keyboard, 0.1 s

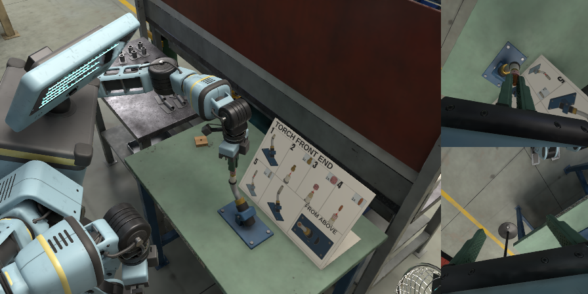R -173 804 406, 0 100 0, -17 0 99, 110. L 43 865 820, 1 100 -1, 45 0 89, 9. Base. Camera 1090, 0 69 72, 100 0 0

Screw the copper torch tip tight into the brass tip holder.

L> x9
